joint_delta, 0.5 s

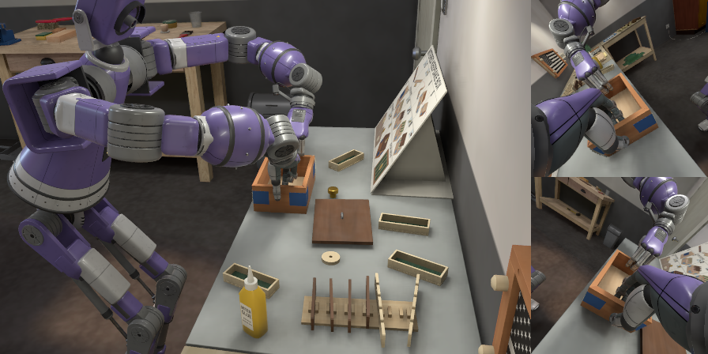R joints 126 39 -111 87 134 -52 -60, 514 -74 919, -8 4 -100, 0 100 4, 22, tips 15 28 124, 24 65 125, 6 65 125, -10 40 66. L joints 119 43 -101 87 126 -58 -58, 513 98 919, -7 -4 -100, -1 100 -4, 22, tips 15 -29 124, 24 -65 125, 6 -66 125, -10 -40 66. Torso joints 402. Base. Camera 743 -1107 1507, -22 86 -46, 98 21 -6

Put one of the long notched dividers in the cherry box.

R564505489513530474518501t500501500i501500500m500500500r500500500 L560502496508523468528501t500500500i500499500m500500501r500500500 T495
